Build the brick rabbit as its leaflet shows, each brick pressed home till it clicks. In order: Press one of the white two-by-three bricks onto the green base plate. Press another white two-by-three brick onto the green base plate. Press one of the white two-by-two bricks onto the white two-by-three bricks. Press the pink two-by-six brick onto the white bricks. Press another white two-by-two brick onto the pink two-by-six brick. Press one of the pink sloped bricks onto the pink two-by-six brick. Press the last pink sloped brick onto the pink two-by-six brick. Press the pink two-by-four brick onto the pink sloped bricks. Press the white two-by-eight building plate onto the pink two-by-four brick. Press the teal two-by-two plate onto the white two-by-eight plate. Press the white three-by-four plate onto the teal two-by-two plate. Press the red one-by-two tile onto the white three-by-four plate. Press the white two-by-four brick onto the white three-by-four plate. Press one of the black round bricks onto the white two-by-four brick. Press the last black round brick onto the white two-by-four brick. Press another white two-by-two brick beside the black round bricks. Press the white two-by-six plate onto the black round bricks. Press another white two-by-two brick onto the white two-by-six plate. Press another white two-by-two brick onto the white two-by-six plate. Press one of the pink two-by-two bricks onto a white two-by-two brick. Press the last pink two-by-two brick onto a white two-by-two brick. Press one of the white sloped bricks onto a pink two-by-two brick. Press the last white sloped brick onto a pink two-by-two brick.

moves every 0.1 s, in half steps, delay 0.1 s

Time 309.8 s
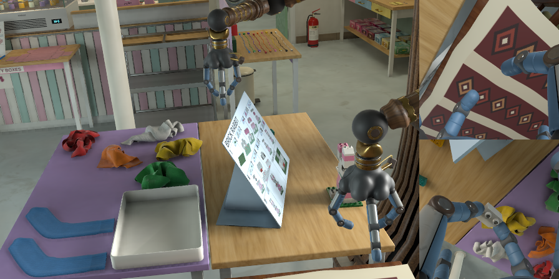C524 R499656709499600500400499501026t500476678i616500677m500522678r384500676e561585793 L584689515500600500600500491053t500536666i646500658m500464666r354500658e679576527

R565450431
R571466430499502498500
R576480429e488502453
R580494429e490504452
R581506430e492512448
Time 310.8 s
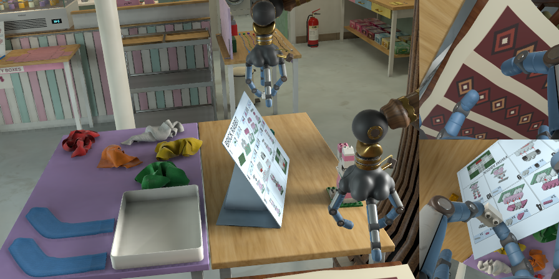C524 R540646668500600500400500502026t500476678i616500677m500522678r384500676e556588770 L584689515500600500600500491053t500536666i646500658m500464666r354500658e679575527

R582532439e506526439
R582532439e508526435
R582532439e511526433
R584532438e513524432
R584530438e516522430
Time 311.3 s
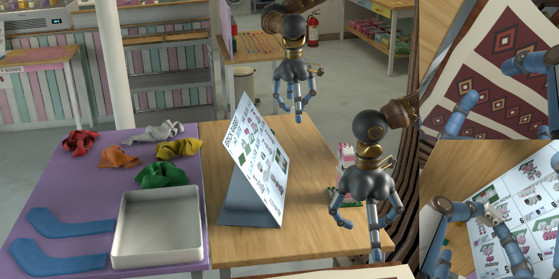C524 R563656650500600500400500502026t500476678i616500677m500522678r384500676e558595753 L584689515500600500600500491053t500536666i646500658m500464666r354500658e679575527

R582530439e520522428
R582530439e521522426
R580532440497498499500e524520427
R578534444e526518430
R565534453
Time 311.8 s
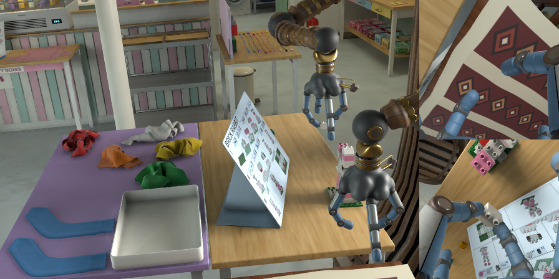C524 R585665632500600500400500502026t500476678i616500677m500522678r384500676e564601734 L584689515500600500600500491053t500536666i646500658m500464666r354500658e679575527

R552532463
R533526478
R516520492
R504510499
hold
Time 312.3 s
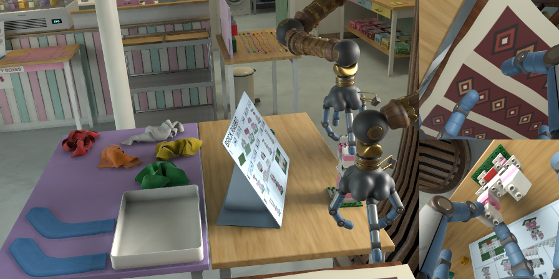C524 R597673622500600500400500501026t500476678i616500677m500522678r384500676e569605723 L584689515500600500600500491053t500536666i646500658m500464666r354500658e679575527

hold
hold
R504504502500498500500t500514493i501500500m500481489r499500500
R504510502500496500500t500521488m500471482r498500500
R501510502t500522487m500469480r499500500
